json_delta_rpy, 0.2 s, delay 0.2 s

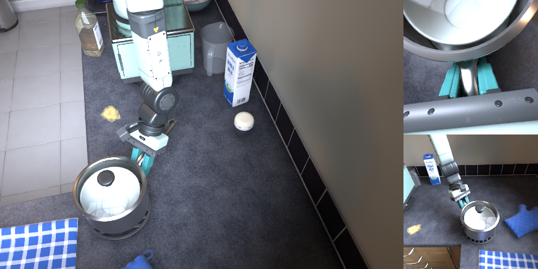R 463 -113 85, 32 -37 -87, -75 -66 0, 25. Camera 975 -74 884, -58 15 -80, 24 97 1

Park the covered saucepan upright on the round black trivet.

{"arm": {"position": {"x": 0.1, "y": -0.2, "z": -4.4}, "rotation": {"roll": -0.3, "pitch": -0.3, "yaw": 0.0}, "grip": 0.00}}
